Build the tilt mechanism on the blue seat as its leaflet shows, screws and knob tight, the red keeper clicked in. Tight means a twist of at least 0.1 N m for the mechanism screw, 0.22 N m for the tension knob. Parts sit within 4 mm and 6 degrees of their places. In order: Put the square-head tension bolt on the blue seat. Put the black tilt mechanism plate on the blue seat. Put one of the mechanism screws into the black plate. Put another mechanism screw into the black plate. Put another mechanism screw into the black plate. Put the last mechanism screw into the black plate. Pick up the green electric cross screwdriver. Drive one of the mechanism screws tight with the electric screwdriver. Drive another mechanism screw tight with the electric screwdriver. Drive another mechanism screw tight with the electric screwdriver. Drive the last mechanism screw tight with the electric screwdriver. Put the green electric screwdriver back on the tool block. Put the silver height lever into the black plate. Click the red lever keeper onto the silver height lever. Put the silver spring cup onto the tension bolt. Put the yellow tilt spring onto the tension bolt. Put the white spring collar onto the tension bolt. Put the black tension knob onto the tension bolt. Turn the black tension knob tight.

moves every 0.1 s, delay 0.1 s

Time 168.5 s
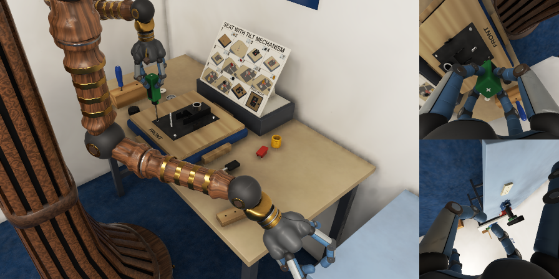C539 R568708378568567469568427493021t500480663i646500658m500520663r357500661e427656445 L443679566500600499437500423035t500527678i528502679m503472679r474498678e353619618

L509475485500505500500e532481516
L518479473500507500500e546486509
L525491465501508500500e550500495
L528497462500508500500e550506487
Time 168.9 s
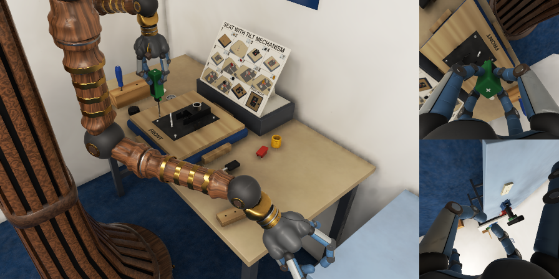C539 R568708377568567469568427493021t500480663i646500658m500520663r357500661e427655445 L450671555500600500430500428035t500527678i528501679m502472679r473499678e370615620

L528497463500508500500e552497490
L526496465500507499500e554486495
L521499471500506499500e542490493
L512507482499504499500e521499492
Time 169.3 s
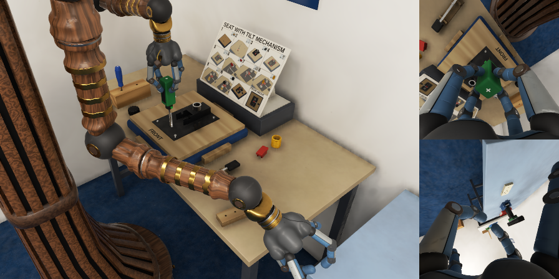C539 R568709377568567469568427493021t500480663i646500658m500520663r357500661e427656445 L462671541500600500423500436035t500527678i528501679m502472679r473499678e392612616

L503511492e504503495
L499506499
hold
hold
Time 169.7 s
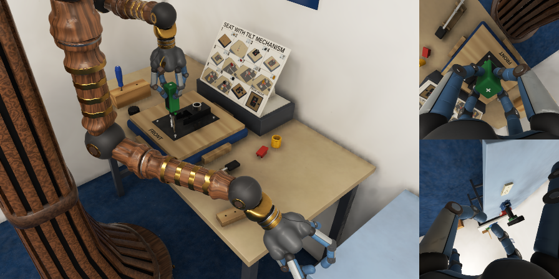C539 R568708377568567469568427493021t500480663i646500658m500520663r357500661e427656445 L464674538500600499422500437035t500527678i528501679m502472679r473499678e394613615

hold
hold
Li464500477m499536477r535500477
L498499501
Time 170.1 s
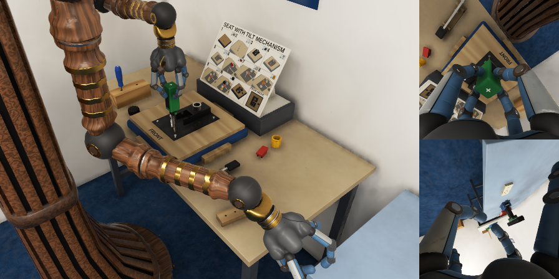C539 R568708377568567469568427493021t500480663i646500658m500520663r357500661e427656445 L464674538500600499422500437035t500527678i528501679m502472679r473499678e393613615

L497500501
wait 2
L499498500
hold
L499502500
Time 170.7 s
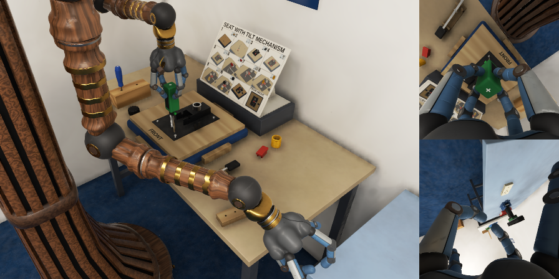C539 R568708377568567469568427493021t500480663i646500658m500520663r357500661e427656445 L463674539500600499422500437035t500527678i528501679m502472679r473499678e393613615

L498506500500500499500
L498507500
L498505500
L499505500
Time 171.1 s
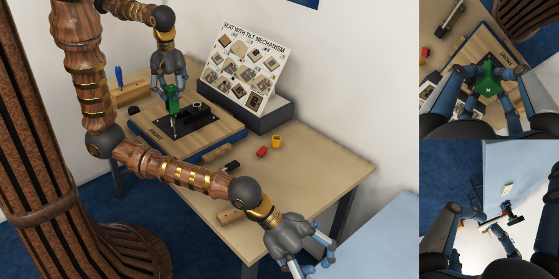C539 R568708377568567469568427493021t500480663i646500658m500520663r357500661e427656445 L463677539501600499422500437035t500527678i528501679m502472679r473499678e392614615

L499505500
hold
hold
L499503500
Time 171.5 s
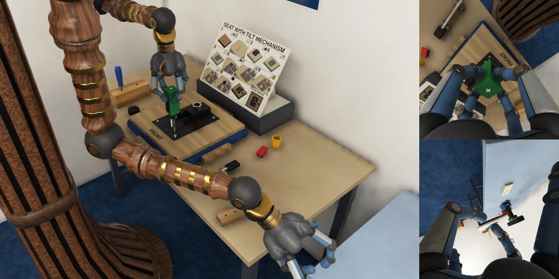C539 R568708377568567469568427493021t500480663i646500658m500520663r357500661e427656445 L463678539501600499422500437035t500527678i528501678m502472679r473499678e391614615

hold
hold
hold
hold
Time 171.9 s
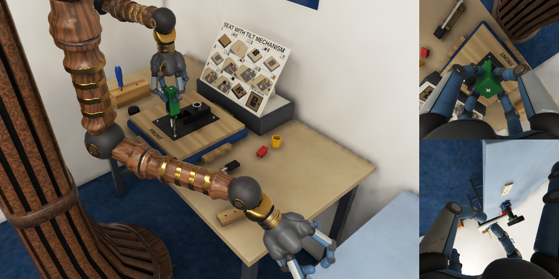C539 R568708377568567469568427493021t500480663i646500658m500520663r357500661e427656445 L464678539501600499422500437035t500527678i528501678m502472679r473499678e392614615

hold
Lt500476486i464501478m499536477r535499478
hold
hold
